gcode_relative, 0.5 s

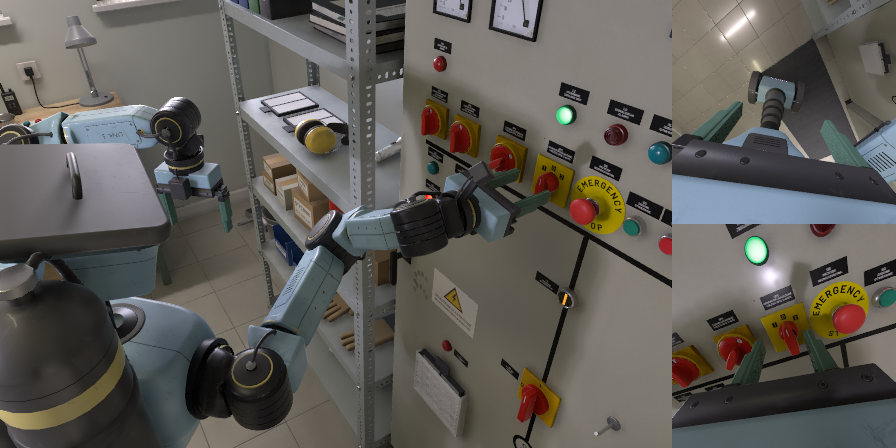R 316 -600 1406, 71 -71 -1, -70 -70 -14, 55. L 292 -13 1271, 0 0 -100, 0 -100 0, 110. Camera -426 -518 1827, 78 25 -57, 27 -96 -4

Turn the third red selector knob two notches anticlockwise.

T1 G91 G1 X27.0 Y49.5 Z0.8 A13.6 B-13.1 C-1.6 S54.5
